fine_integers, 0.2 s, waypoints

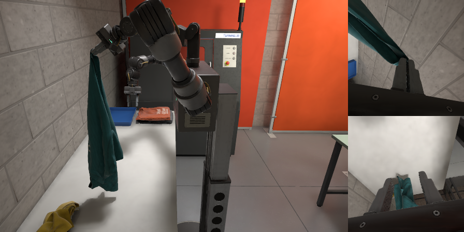R 393 -364 391, 3 42 -91, -100 7 0, 46. L 479 109 802, 79 -35 -51, 57 12 81, 2. Base. Camera 221 1132 934, -7 -92 -39, -100 7 1
39272,-36390,39115,-19024,20411,4182,4583,47893,10880,80151,15600,14648,4804,224,0,0,0

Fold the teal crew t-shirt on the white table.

39260,-36392,39119,-19024,20410,4180,4584,47872,10881,80191,15585,14625,4823,0,18,0,2
